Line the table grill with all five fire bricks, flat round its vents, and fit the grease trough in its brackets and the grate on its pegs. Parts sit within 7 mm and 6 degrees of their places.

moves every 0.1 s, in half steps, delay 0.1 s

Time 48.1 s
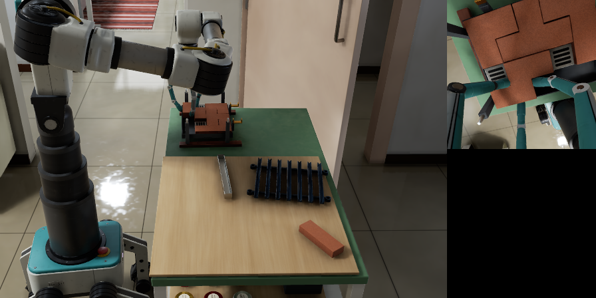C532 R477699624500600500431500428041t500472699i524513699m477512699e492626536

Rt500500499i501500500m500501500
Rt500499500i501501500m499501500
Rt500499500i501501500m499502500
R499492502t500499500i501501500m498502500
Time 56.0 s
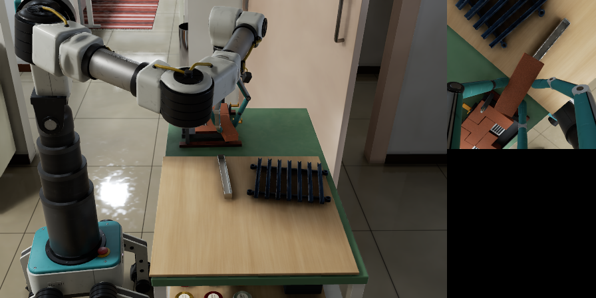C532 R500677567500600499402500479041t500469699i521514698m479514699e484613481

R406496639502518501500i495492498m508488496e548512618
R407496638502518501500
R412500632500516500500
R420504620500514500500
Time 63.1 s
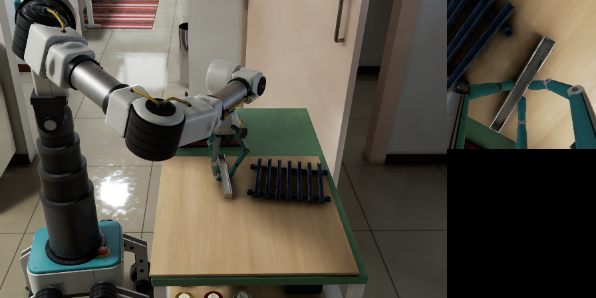C532 R503704541501600500400501491024t500480699i515510699m485510699e467621460

hold
R497490500
R497476500t500507499i495494498m505493498
R498446503
R501418511
R505396536t500508498i496494498
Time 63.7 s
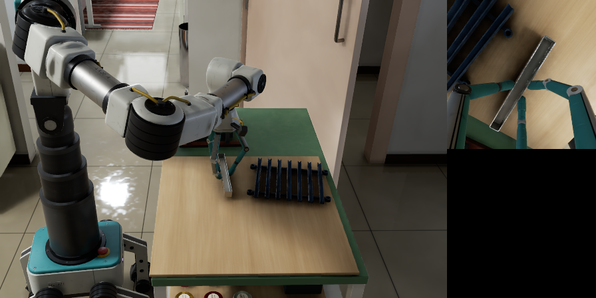C532 R503700540500600500400500491024t500480699i515509699m485509699e468619459

R508388569e549464548
R513388611499502502500e576464586
R518394645
R521416667
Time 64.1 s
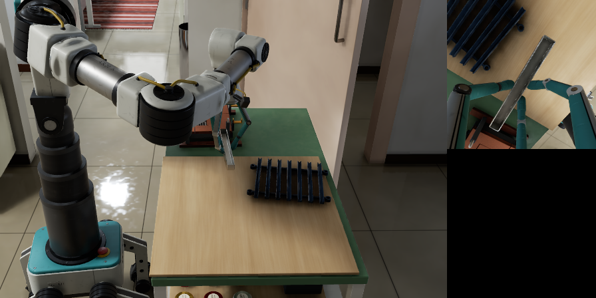C532 R505682553500600500400500492024t500479699i515509699m485509699e479613472

R520442674500502500500i497494499m504494498
R520470674
R520490674501504498500i493496498m507496498
R522514673
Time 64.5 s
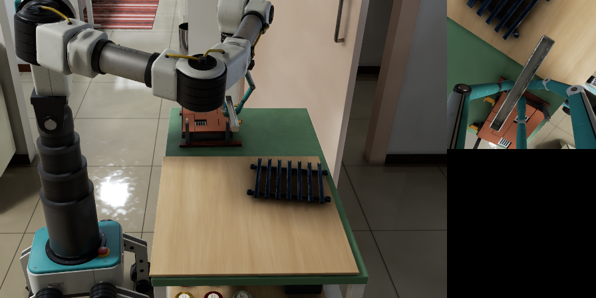C532 R509672582499600500400499493024t500479699i515509699m485509699e492610500

R521538667
R517562642501502498500
R513574608i494494498m505494498
R507564563
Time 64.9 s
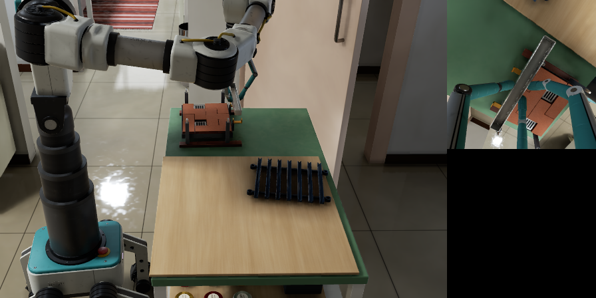C532 R513679609499600499400499494023t500480699i514510699m487510699e495614524

R503544530
R500522510
hold
Ri496494498
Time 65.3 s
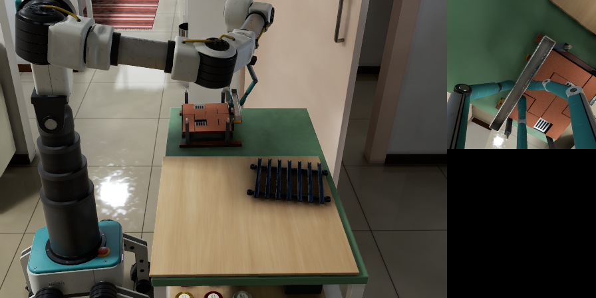C532 R514687615500600500400500494022t500480699i513509699m486509699e495617528

hold
hold
hold
R498498503500500497500i494496498m506495498
R496500505
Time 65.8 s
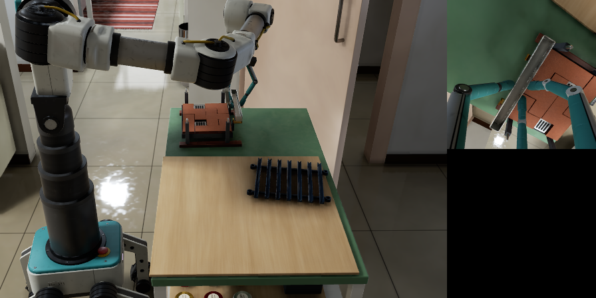C532 R514687615500600500400500494022t500480699i514509699m486509699e495617527

R498502506499500494500
R496508505
R498514503
R496518502i495494498
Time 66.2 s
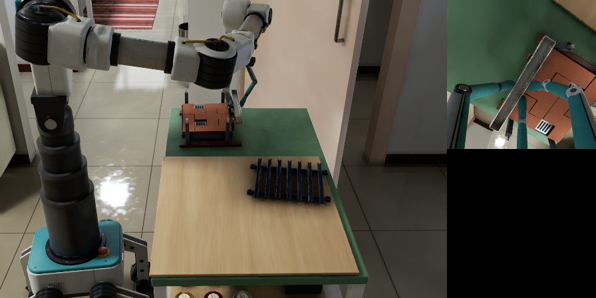C532 R514688615502600500400502494022t500480699i513510699m487509699e495617528

R498520503
R498520503
R499518502
hold
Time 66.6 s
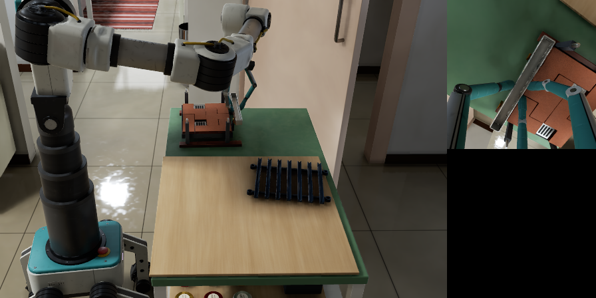C532 R514692615502600500400502494022t500480699i513509699m487509699e494619528

R497504500
hold
hold
hold
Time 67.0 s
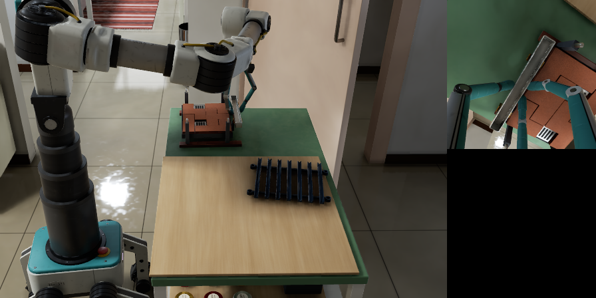C532 R514693615502600500400502494022t500480699i513509699m487509699e494620528

R499498502t500506498i496496498m504496498
R499500502t500502499i499499499m501499499
Rt500499500i501500500m499500500
R499498502t500499500i501501500m499500500
R499490502t500498500i502501500m498501500
R498476499t500499500i501500500m499500500
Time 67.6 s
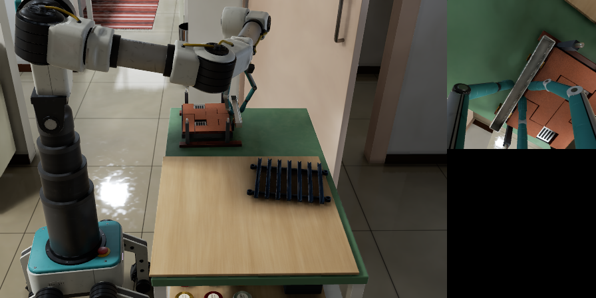C532 R514693615502600500400502494026t500478699i514511699m485510699e494620528

R500454493t500497500i503501500m497502500
R507436478500502500500t500491500i510504500m490505500
R520442445500504500500t500486500i515507500m485507500
R535458408500506500500t500483500i517509500m483508500
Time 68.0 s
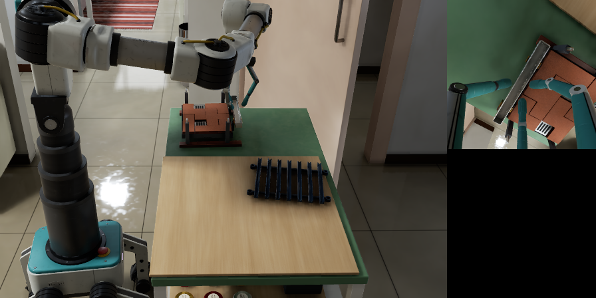C532 R515685612503600500400503495046t500469699i524514699m476515699e495615524

R548478375499508502500t500483500i516509500m484508500
R555490356500510503500t500483500i516509500m484509500
R560496347500510503500t500486500i514508500m486508500
R560500342499512502500t500493500
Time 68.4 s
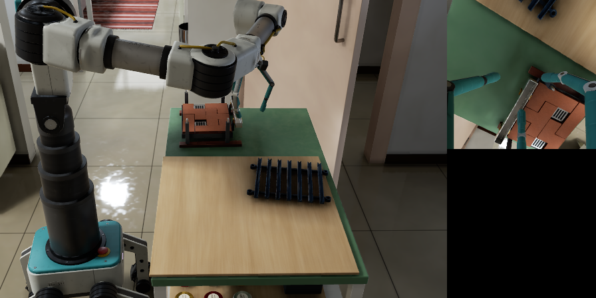C532 R525682589502600501400502500091t500447699i544526699m456526699e493614505

R560500342499512502500
R561502345499512502500
R561516345499510502500
R560534347499510502500
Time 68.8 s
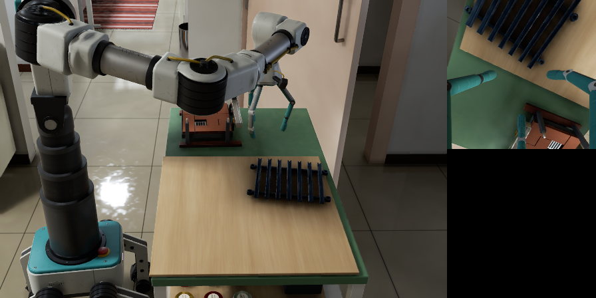C532 R535683562501600501400501507098t500444699i548528699m452528699e487614486

R555556356499510502500
R549568374499510502500
R535560408
R521542446498504499500
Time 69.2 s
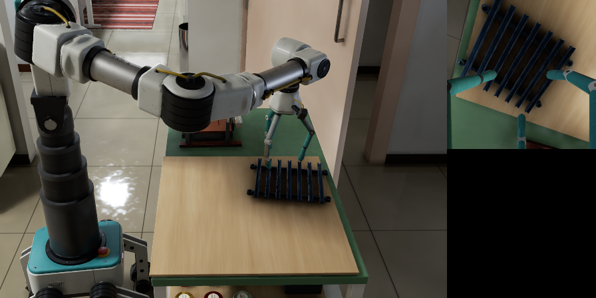C532 R544694539499600500401499513098t500444699i548528699m452528699e481617476

R508520476
hold
hold
hold
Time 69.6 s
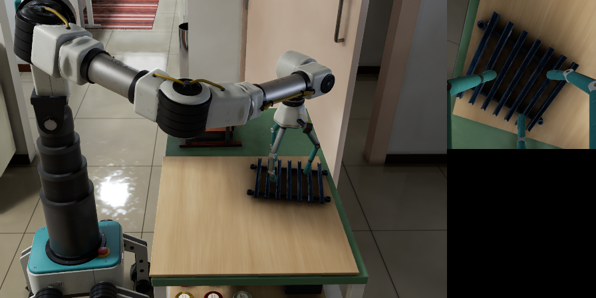C532 R546697536500600500401500513098t500444699i548528699m452528699e480618475

R498502503
R499510504
R499520504
R499528504
R498530503
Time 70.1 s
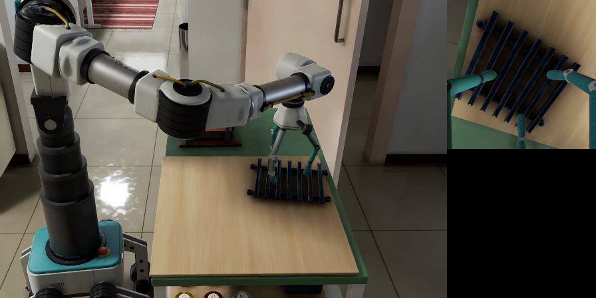C532 R546699536500600500401500513098t500444699i548528699m452528699e480619476

R498528503t500503500i497498500m503498500
R499522502i495497500m505497500
R499514502t500510500i487492500m513493500
R497508500t500502500i497498500m503498500
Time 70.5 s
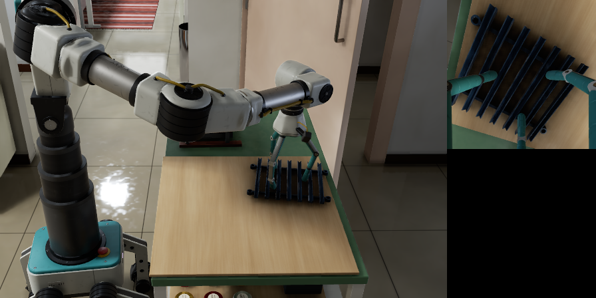C532 R546704536500600500401500513091t500447699i544526699m456526699e480621477

R497502500t500506500i494496500m506496500
Ri496495500m504496500
Rt500508500i495495500m505495500
Rt500509500i494494500m505494500
Rt500510499i492493499m507493499
Rt500517498i484488498m515488498
Rt500520497i480485496m519485496
Rt500524497i478483496m522483496
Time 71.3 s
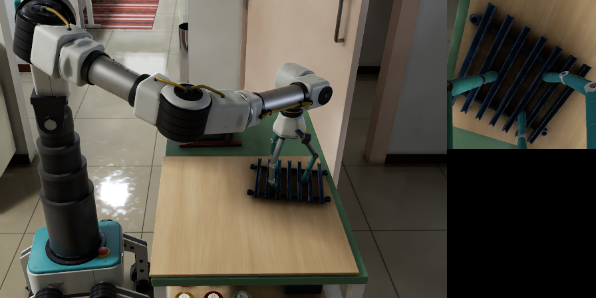C532 R546704536500600500401500513083t500449699i539525699m460525699e480621477

Ri480483496
Rt500523497i482483496m520483496
Ri483482496m518482496
hold
hold
Ri483481496m516481496
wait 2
R497492500i484481496m516481496
R499482502
R495456506500498500500i485481496m515481496
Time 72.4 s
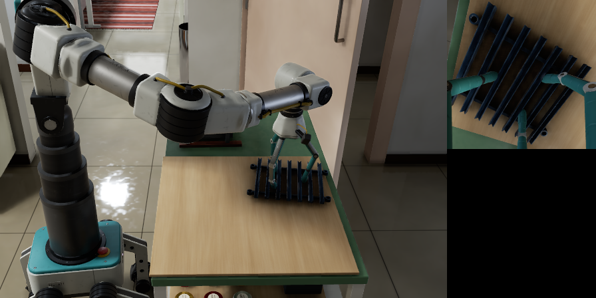C532 R546704536500600500401500513081t500448699i537523699m462523699e480621476

R487426517501490498500e505466494
R467402543501474498500
R447390570500454500500i486481496
R427392598500434500500
